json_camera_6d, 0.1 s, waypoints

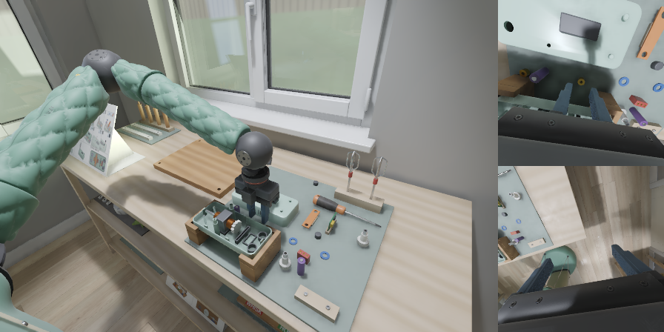R 324 111 222, 7 84 54, 74 32 -59, 110. L 26 138 676, 7 84 54, 79 28 -54, 33. Base. Camera 553, -7 -84 -54
{"right": {"position": [0.324, 0.111, 0.222], "rotation": [0.671, -0.440, 0.597, 0.738, 0.322, -0.593], "gripper": 0.110}, "left": {"position": [0.026, 0.138, 0.676], "rotation": [0.603, -0.466, 0.647, 0.794, 0.280, -0.539], "gripper": 0.033}, "base": [0.000, 0.000, 0.000]}

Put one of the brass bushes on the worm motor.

{"right": {"position": [0.325, 0.111, 0.222], "rotation": [0.671, -0.441, 0.596, 0.738, 0.321, -0.593], "gripper": 0.110}, "left": {"position": [0.027, 0.147, 0.681], "rotation": [0.603, -0.469, 0.645, 0.795, 0.287, -0.535], "gripper": 0.029}, "base": [0.000, 0.000, 0.000]}
